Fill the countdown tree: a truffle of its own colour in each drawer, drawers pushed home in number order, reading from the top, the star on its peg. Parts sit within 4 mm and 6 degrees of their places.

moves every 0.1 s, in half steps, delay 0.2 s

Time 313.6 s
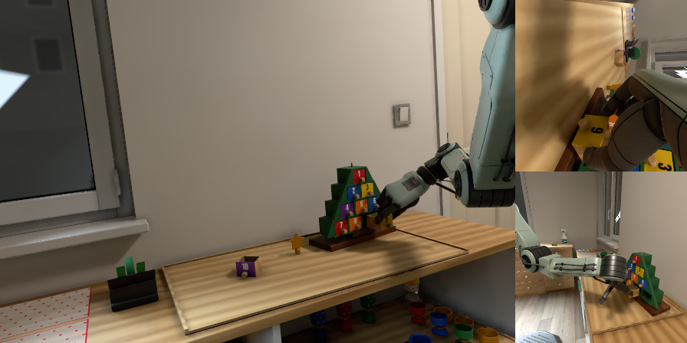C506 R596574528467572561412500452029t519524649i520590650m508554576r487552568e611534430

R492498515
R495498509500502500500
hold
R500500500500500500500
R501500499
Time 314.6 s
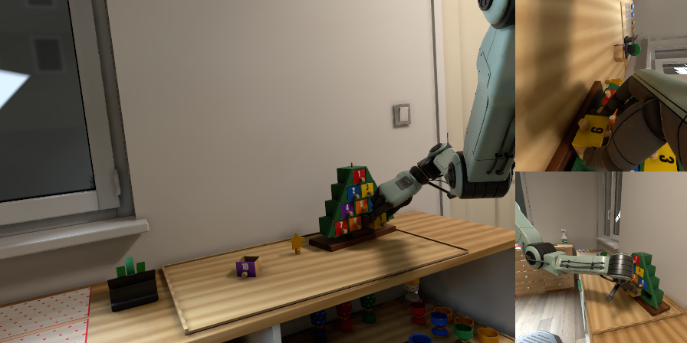C506 R593574534467572561412500452029t519524649i520590650m508554576r487552568e611530435

R488500519
R492500515500500500500
R496498507
hold
R500500500
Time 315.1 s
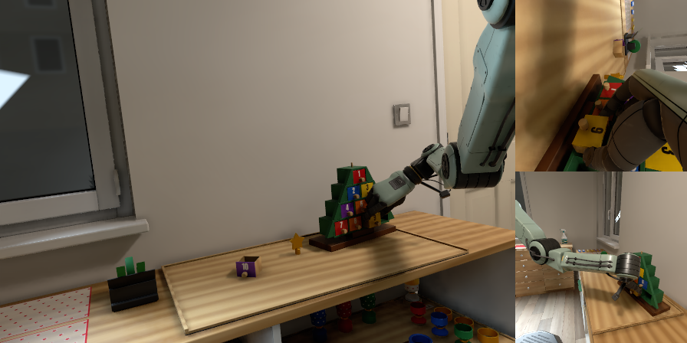C506 R590574539467572561412500452029t519524649i520590650m508554576r487552568e610526439

hold
Rt504529492i504470492
Rt501510499i501489499
Rt500499500i500501500
hold
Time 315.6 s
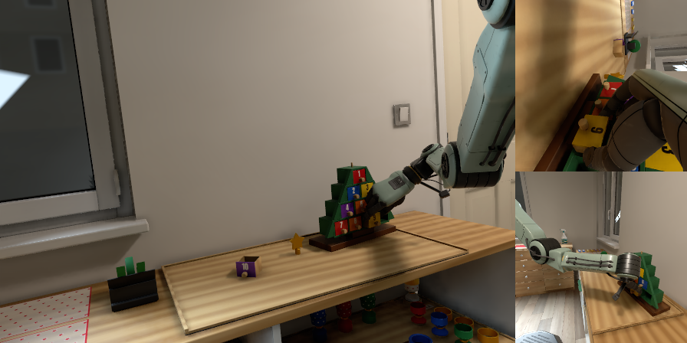C506 R590574539467572561412500452029t520524649i520590650m508554576r487552568e610525440

hold
Rt500500499i500500499
Rt500498500i500502500
Rt500492500i500506500m500499504r500498503
Rt500491500i500508500m500498508r500497507
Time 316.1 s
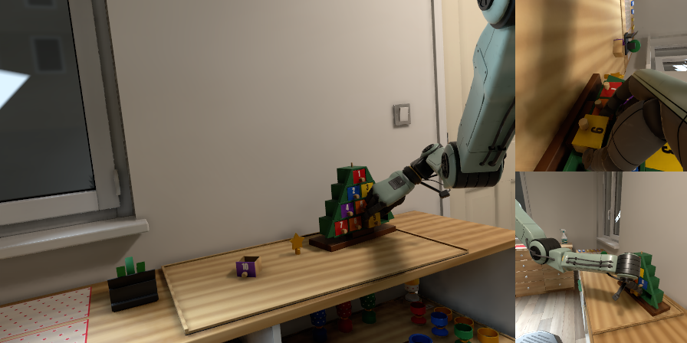C506 R590574539467572561412500452033t520521648i520593650m508554576r487552568e610525440

Rt500495500i500505500m500498509r500497508
R501500499t500499500i499500500m500499508r500498507
R504500493t500501500i499497500m500500506r500499505
R508500485
R513500480i500499500r500500502
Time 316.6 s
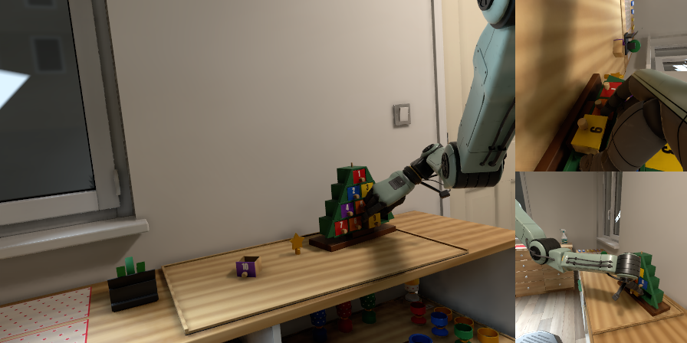C506 R590574539467572561412500452042t520514649i520599650m508552586r487548577e610526440

R520500478
R531500487506504503500
R540502498510508504500m500500501
R534502510509506505500
R522500517
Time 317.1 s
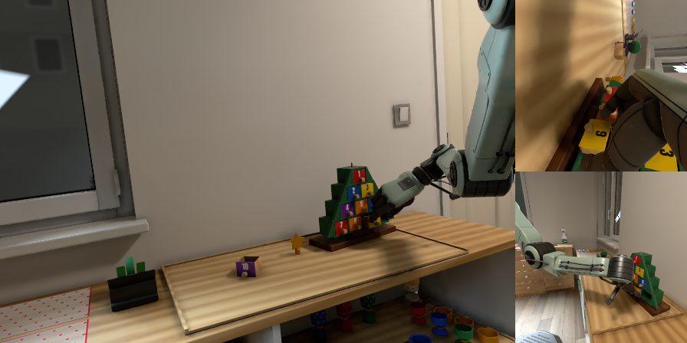C506 R596575534467570564411500454041t520515648i519597650m508552589r487548579e612530435

R507500520501502501500
R492500520
R487500518
R488498519
R491500519
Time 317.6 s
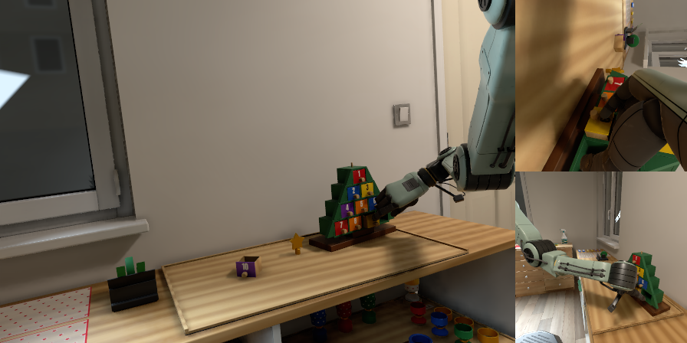C506 R599575539467567567410499456041t519515648i519597650m508552590r487548579e615527437

R492500515
R495498509
hold
hold
hold
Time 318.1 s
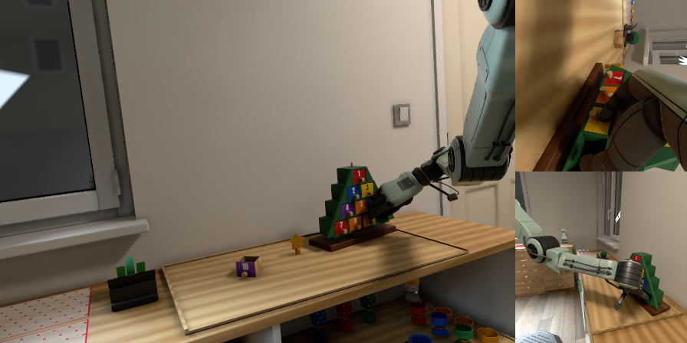C506 R597575543467567567410499456040t519515648i520596650m508552590r487548579e614523441

hold
hold
R505500488t500504500i500497500
R509500473501500501500t500507500i500493500
R498502455503498506500t500510500i500490500
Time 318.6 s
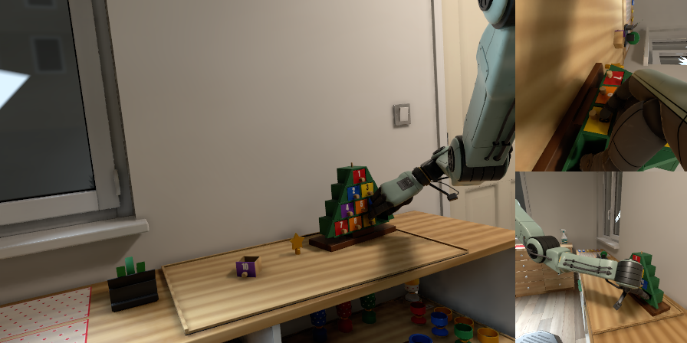C506 R597574543467567567410500456041t519515648i520597650m508552590r487548579e614523441

R478500444502498510500t500511500i500489500
R446500437493500510500t500510500i500490500
R418498436485502511500t500508500i500496500
R398496440476504508500t500502500i500496500
R388496447468508506500t500502500i500498500
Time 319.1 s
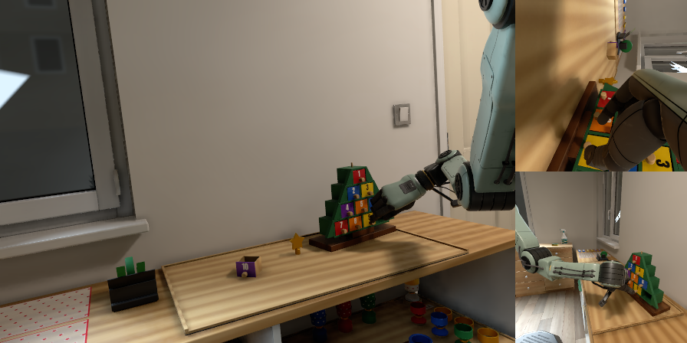C506 R590574529463567565410493457020t519529649i520583650m508552590r487548579e611536429

R385494455462512503500t501504499i501493499m500500499r500500499
R383494462459516501500t501500500i500499500m500501500r500500501
R380494469457520499500t500502500i500497500r500501500
R378494473457526496500t500499501i500502501r500500501
R377492480459532495500
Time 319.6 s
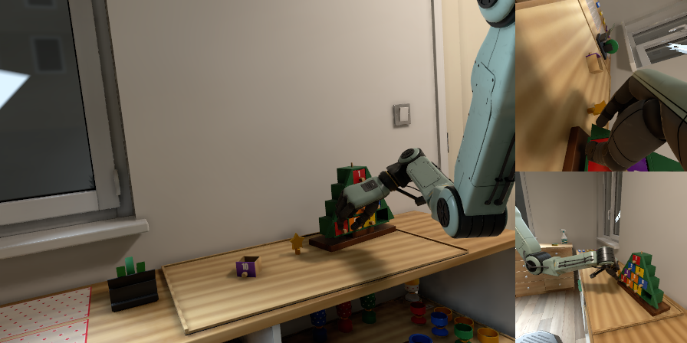C506 R559574515468584544406479473014t520532648i521579650m508552589r487548580e596545419

R375492483460536496500i500502500
R375492486466538496500
R376492490470538497500
R376494490473536497500
R375494492477534495500
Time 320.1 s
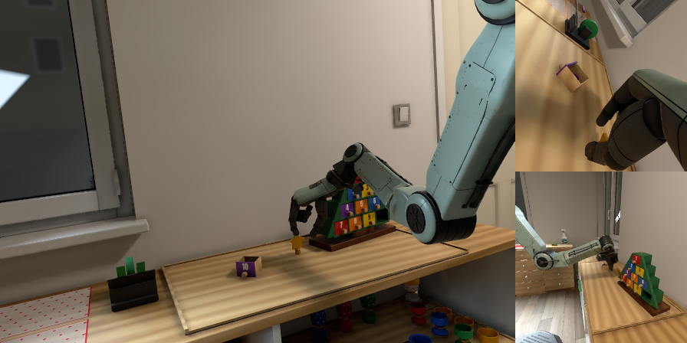C506 R525573509483597517403481512016t520532649i521580650m508553590r487548580e581545418

R376496490484528494500
R378494489488522492500
R390498490492514490500
R406500490497506489500
R434504492498502490500
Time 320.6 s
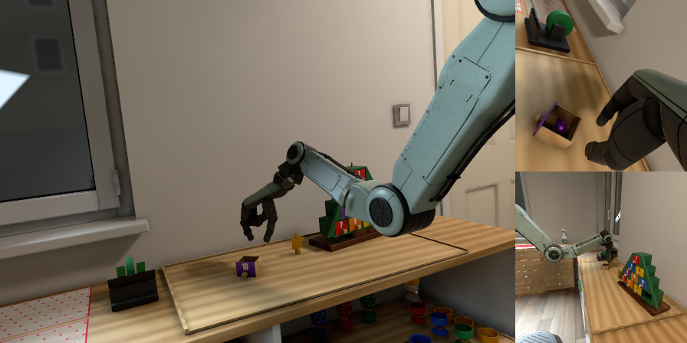C506 R491571505493600502409492540016t520532649i521580650m508553590r487548580e563540421

R460506496500502492500
R483504498498502496500
R496500499
hold
hold
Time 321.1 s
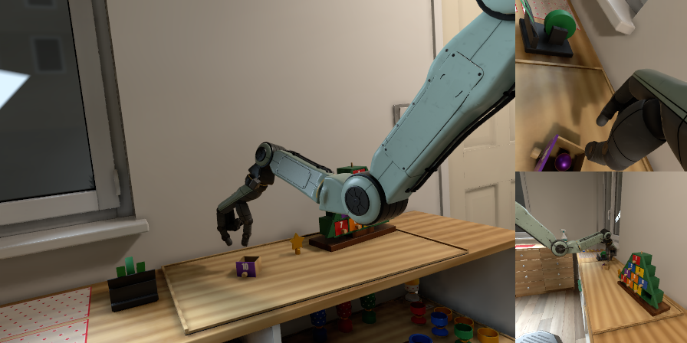C506 R479573503500600500410500543016t520532649i521580650m508553590r487548580e552534424

hold
hold
R501506501500504500500
R503516500500508500500
R503532500
R501542499
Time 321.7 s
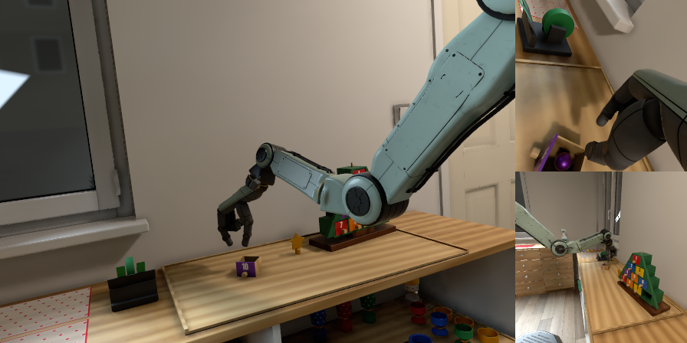C506 R479573504500600500411500545016t520532649i521580650m508553590r487548580e552534424

R500536500
R500524500
R500518500
R500516500
R500510500
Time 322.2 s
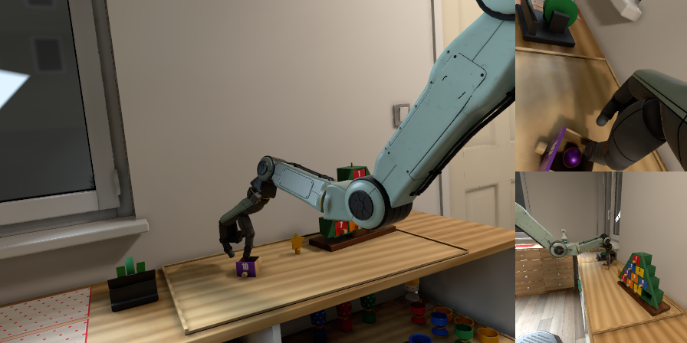C506 R479582503500600500411500546016t520532649i521580650m508553590r487548580e553536422

hold
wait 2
R501498499
R501498496
R503498494
R503500494
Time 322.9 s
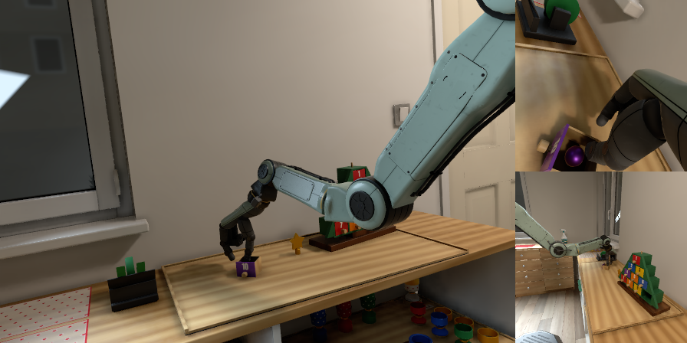C506 R479584503500600500411500546016t520532649i521580650m508553590r487548580e554537422

R503500494
R503500494
hold
hold
R499494501
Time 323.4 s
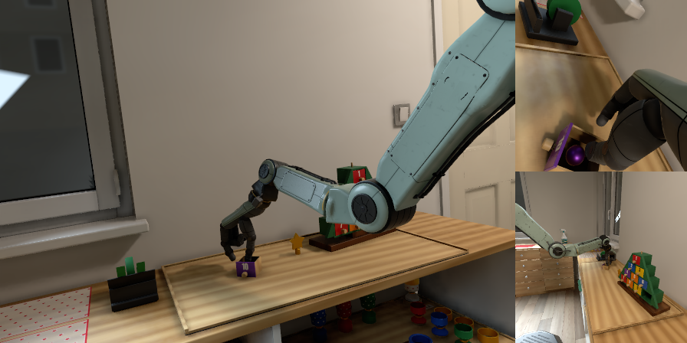C506 R480584502500600500411500546016t520532649i521580650m508553590r487548580e554538420

R499486501
R500474500
R500466500
R500462500
R500464500
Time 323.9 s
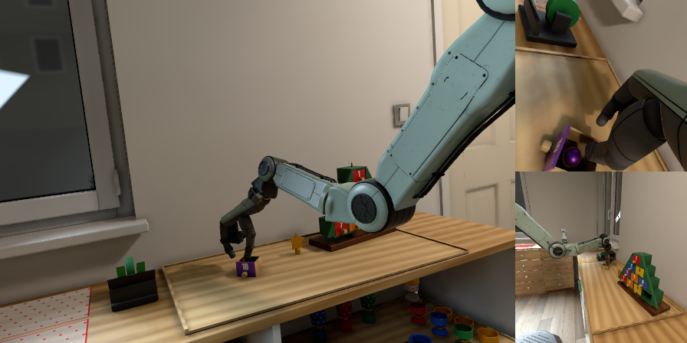C506 R480581502500600500411500546016t520532649i521580650m508553590r487548580e554537421

R500474500
R500484500
R500492500
R500496500
hold
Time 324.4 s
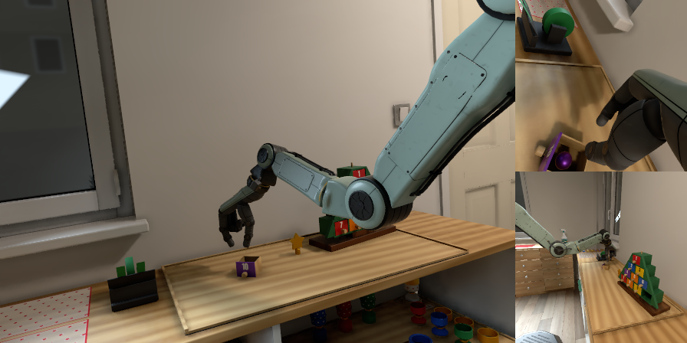C506 R480573502500600500411500546016t520532649i521580650m508553590r487548580e553536422

hold
R500490497504500498500t499499500i499501500
R500484492508500497500t500496500i499505500
R503486479518498492500t500492500i499508500
R506494467529494486500t500490500i499510500
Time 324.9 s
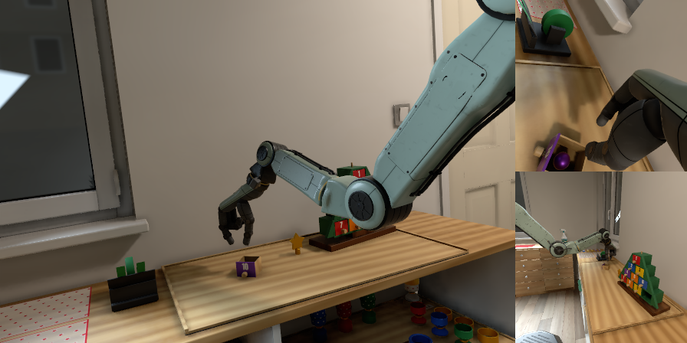C506 R480571502501600502411500546016t520531649i520581650m508553590r487548580e553536422

R504500466539492481500t500489500i500511500
R504504469544492478500t500489500i500511500
R503508470547492478500t500490500i500509500
R504512471547492478500
R506516470542492481500
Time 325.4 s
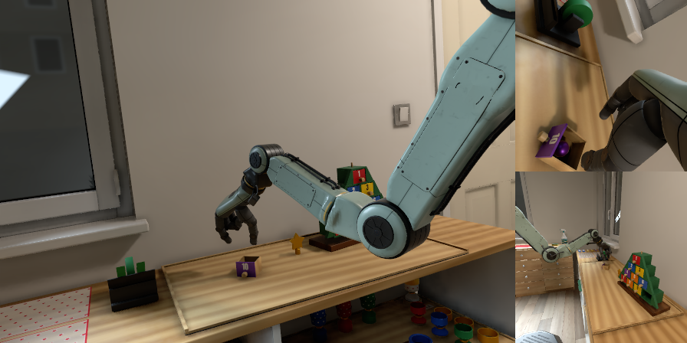C506 R482570495515593535409499540039t519516649i520596650m508553590r487548580e554545408

R506520470536492484500
R505520477526494489500
R502516486515498495500
R500508494507500498500
R501504499
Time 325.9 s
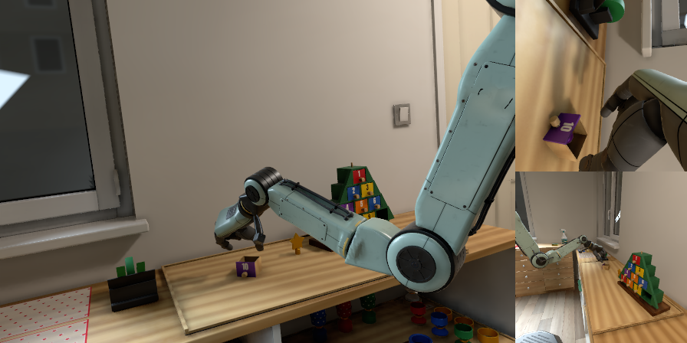C506 R483573489523573564406500534045t519512649i520600650m508553590r487548580e560553391

hold
hold
R500508500
R500520500
R500532500
R500538500500498500500
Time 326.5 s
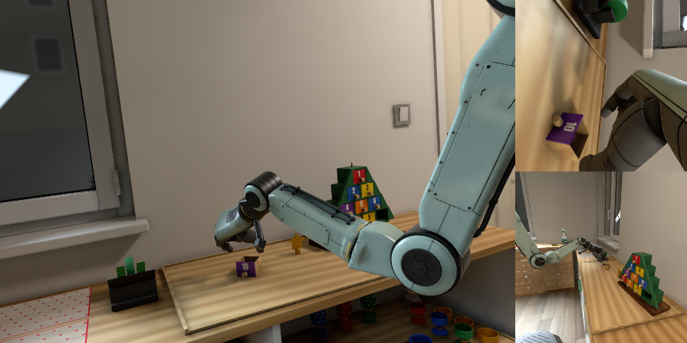C506 R484575489524572565406500534045t519512649i520600650m508553590r487548580e561554390

R501534499
R501528499
R500520500
R500516500
hold
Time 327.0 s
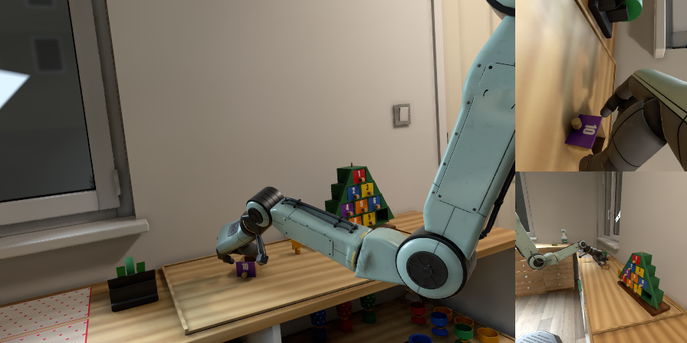C506 R484584489523572565406500534045t519512649i520600650m508553590r487548580e563555388

R500502500
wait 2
Rt500504500i500497500
Rt500505500i500496500
Rt500506500i500496500
Ri500495500
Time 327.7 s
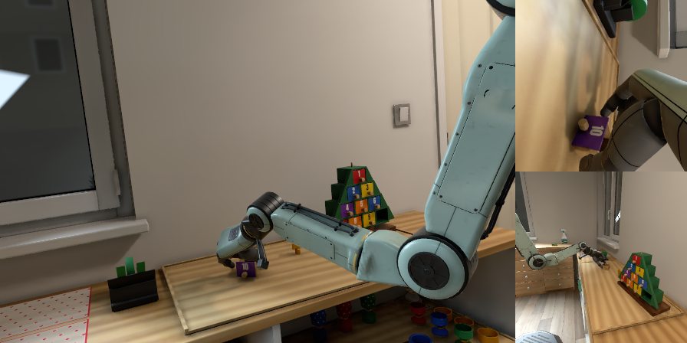C506 R484586489523572565406500534043t519513649i520599650m508553590r487548580e563555388

Rt500504500i500495500
Rt500504500i500495500
Rt500504500i500494500
Rt500504500i500494500
Rt501506499i501493499r500500499
Rt502521496i503480496m500499497r500500497
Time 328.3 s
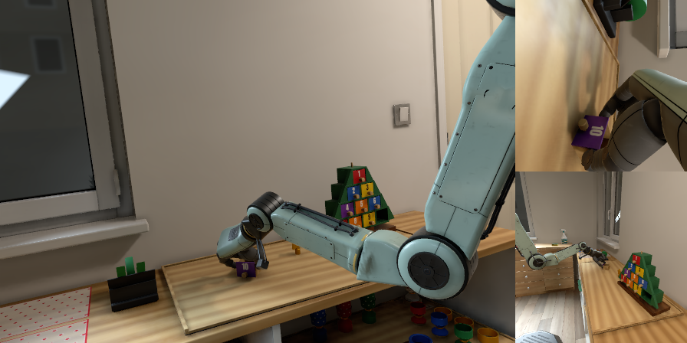C506 R484586489523572566406500534033t519520649i520591650m508553590r487548580e563555388

Rt503535490i505467490m500499496r500500496
Rt503539488i505463488
R500496500t503540488i505461487m500500496r500500496
R500488500m500500496
R500472500501500499500i507461487m500500496r500500497
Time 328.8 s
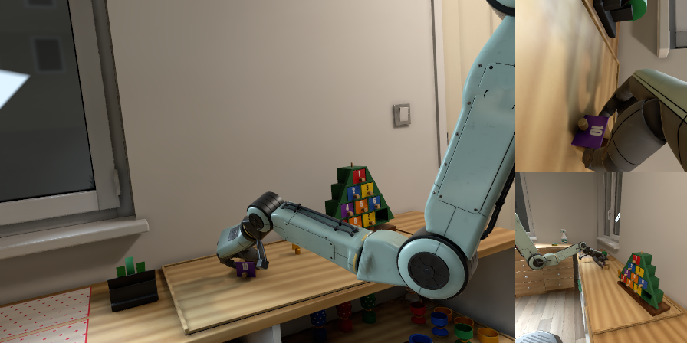C506 R484586489523572566406500534028t520523648i520589650m508552586r487548576e563555388

R500458500m500500496r500501497
R500440500
R500422500m500500496r500501497
R500408500
R500402500t505539488m500501497r500501497
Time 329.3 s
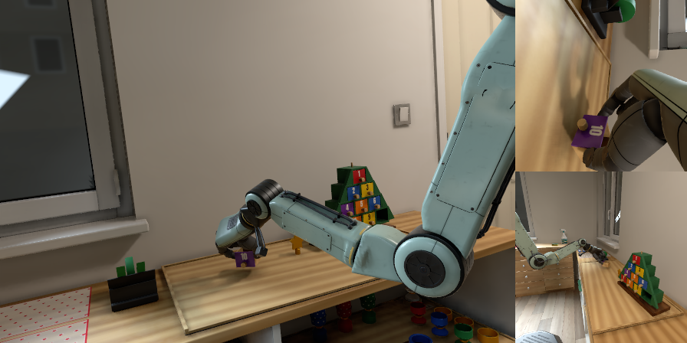C506 R484576489524571566406500534028t519523649i523589650m508552580r487549572e562554389

R500408500
R500420500
R500438500t506539488m500501499r500502499
R500458500
R499476501
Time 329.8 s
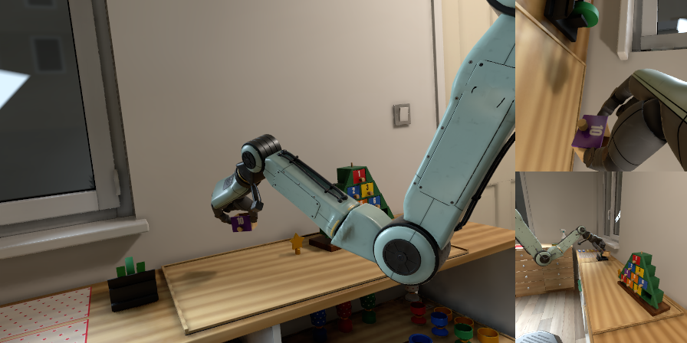C506 R484552489523571566406500533029t519523649i523589650m508553576r487550568e556551395

hold
hold
hold
hold
R501504499
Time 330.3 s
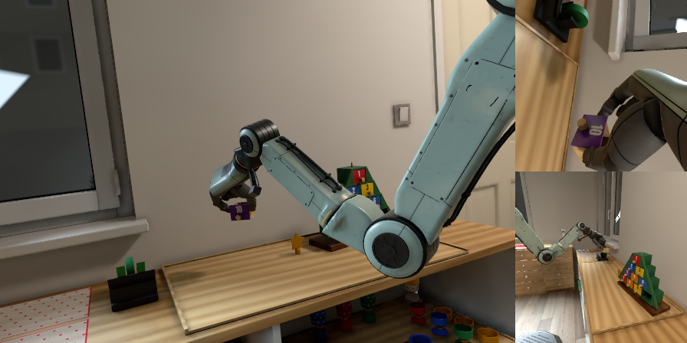C506 R484546489524571566406500534029t520523649i523589650m508554576r487552567e553549397

R501514499e500514500
R500528500e499532501
R500542500t506539488e500542500
R500552500e503544497
R500550500e503544497
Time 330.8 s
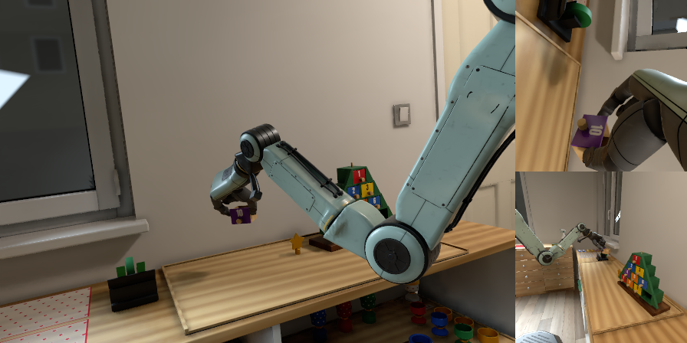C506 R484549489524571566406500534029t520523649i523589650m508554576r487552567e553552397

R500544500e501542499
R500540500e500540500
R500540500e500540500
R500538500e499540501
R500538500e500540500
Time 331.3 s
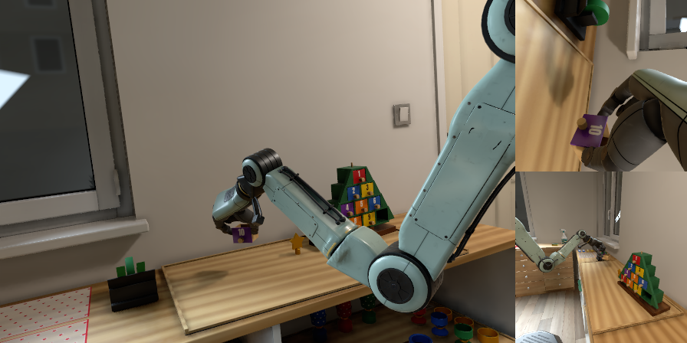C506 R484563489524571566406500534029t521523649i523589650m508554576r487552567e554564396

R500534500e497538500
R501524499e494534503
hold
R499500499
hold
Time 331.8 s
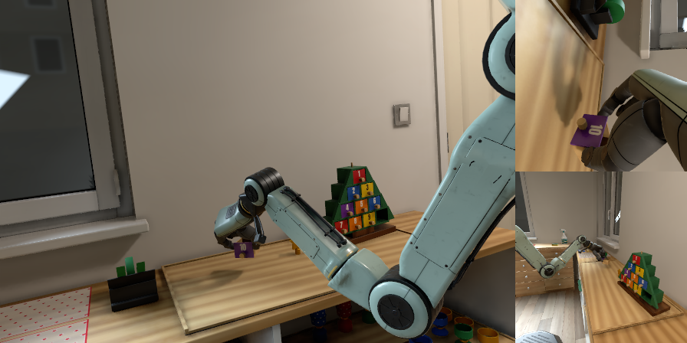C506 R484572489524571566406500534029t521523649i523589650m508554576r487552567e553575397

R500502500
hold
R504500501
R516500503t506539488
R533500506
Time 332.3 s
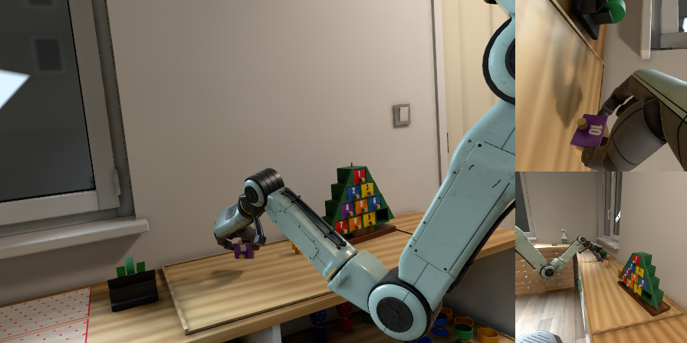C506 R484572489524571566406500534029t521523649i523589650m508554576r487552567e553575397

R557500509500496500500
R580498510500488500500
R598498511500480500500
R610496510500474500500
R611496509499472499500
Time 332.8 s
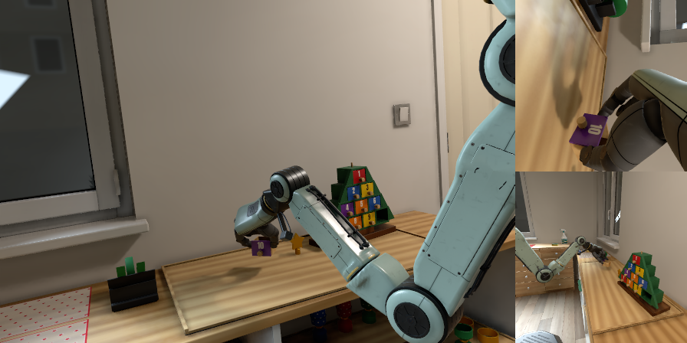C506 R498572491519571567404500527029t524523649i523589650m508554576r487552567e561578396

R605496509499472499500
R603496512499472499500t502539488
R604496513499472499500
R604498516499474499500
R606500520500476500500
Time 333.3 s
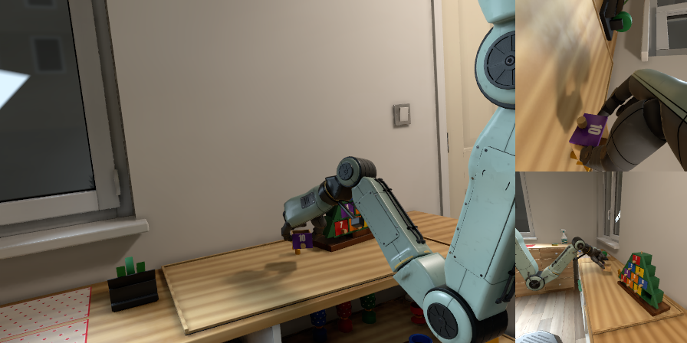C506 R527571494500571570400500500029t524523649i523589650m508554576r487552567e577582395

R607500525499476499500
R612500529499474499500
R618500534499474499500
R619502541499476499500
R617502544499478499500
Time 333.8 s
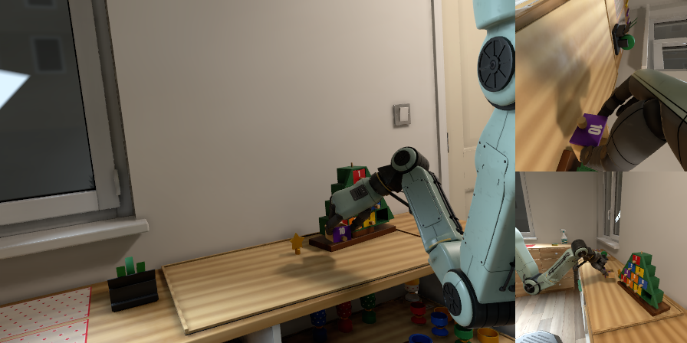C506 R556570500482571568403500475029t524523649i523589650m508554576r487552567e589580403

R614504547499480499500
R612506553499482499500
R606506556499484499500
R600508556500488497500
R592508557500494497500
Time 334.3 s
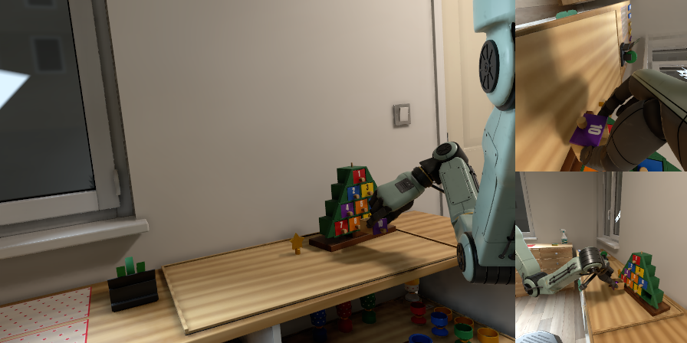C506 R587572513468571563410499456029t524523649i523589650m508554576r487552567e605569420

R584508560
R568508556t501539488
R546506550
R522504539
R501502528
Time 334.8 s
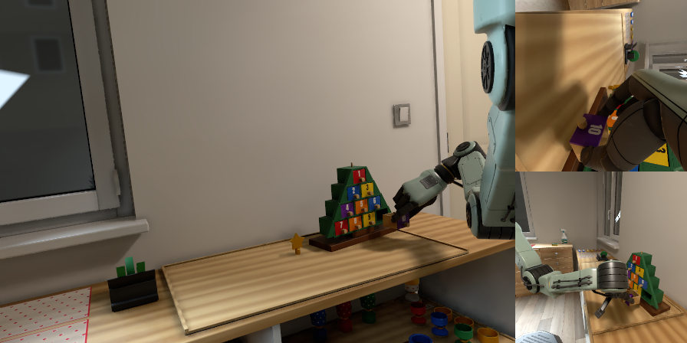C506 R609574528465571561413499451029t523523649i523589650m508554576r487552567e619553435

R491500516
R493500507
hold
R500500500
hold
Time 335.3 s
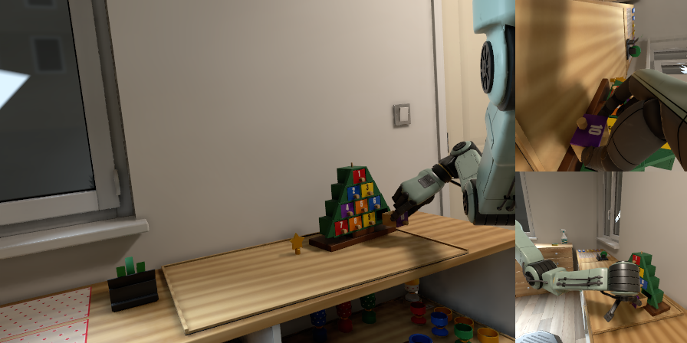C506 R610574534466572561412500452029t522523649i523589650m508554576r487552567e621547440

R496498504500498500500
R494498513501498501500
R490496520501498501500
R487496523501498501500
R486498525
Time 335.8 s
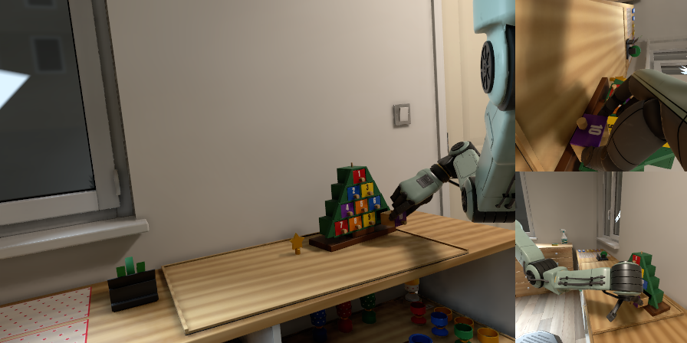C506 R609574536465571561413500451029t522523649i523589650m508554576r487552567e621546441

R484500526
R484500526
R486500525
R487500523
R490500520
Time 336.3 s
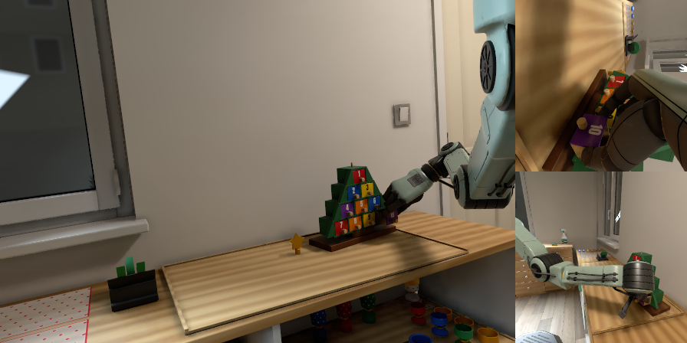C506 R605574543464571561413499450029t522523649i523589650m508554576r487552567e620539446

R492498512
R496498504500500500500
hold
hold
Rt502530492i501469491
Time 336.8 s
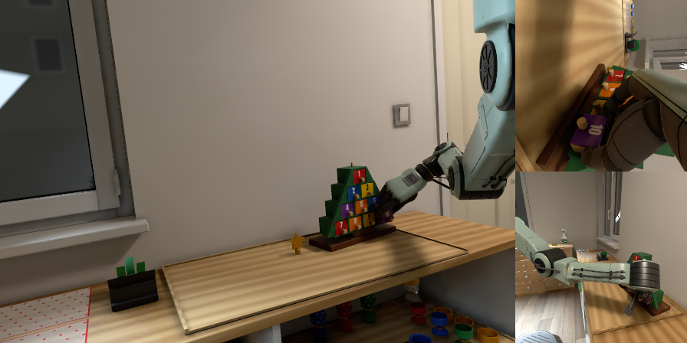C506 R603574547464571561413499450029t522523649i523589650m508554576r487552567e619535450

Rt501510498i500489498
Rt500499500i501500500
Ri502501500
Ri502501500
Rt499500500
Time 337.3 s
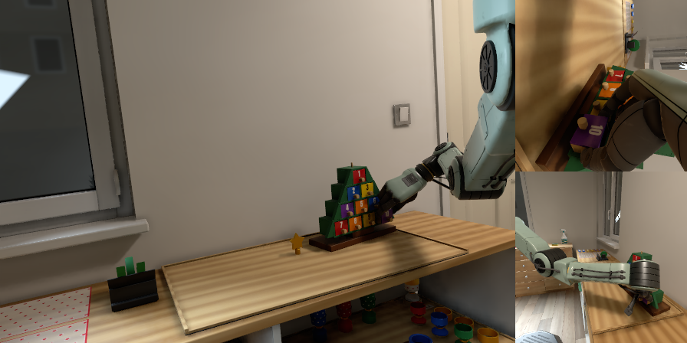C506 R603574547464571561413499450032t522521649i522590650m508554576r487552567e619535450

Rt500498500i501502500
Rt499492500i499506500m500499504r500498503
Rt498491500i498509500m500499507r500497507
Rt497493500i497505500m500500507r500497508
R501500499t497496500i498501500m500500507r500498507
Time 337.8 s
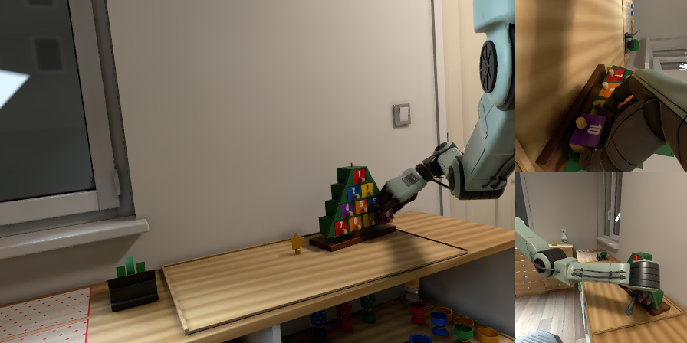C506 R603574547464571561413499450039t522517649i522596650m508553578r487551569e619535450

R504500493t498501500i498498500m500500506r500499505
R508500485t500503500m500499506r500500504
R513500480i500499500
R520500478501500501500
R532502486504506501500
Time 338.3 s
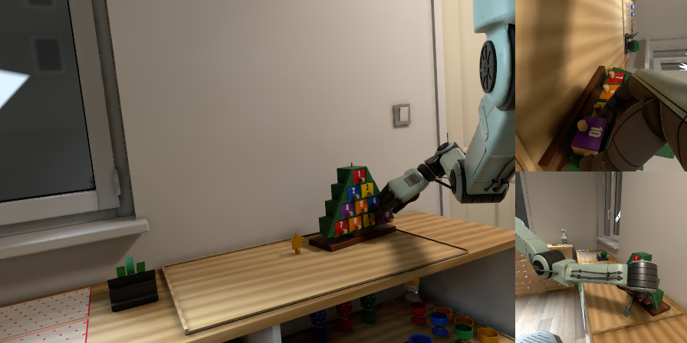C506 R604574545464571561413499450042t519514649i519598650m508552589r487548579e619536448

R541504497506510503500
R537504507506508503500
R523500516504506501500
R507500520
R494500519
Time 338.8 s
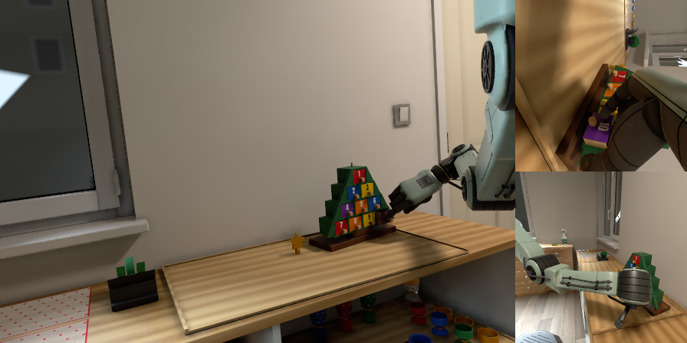C506 R613575543467567566411500455041t520514649i520597650m508552590r487548579e623540444

R490500520
R490500520
R490500517
R491498516
hold
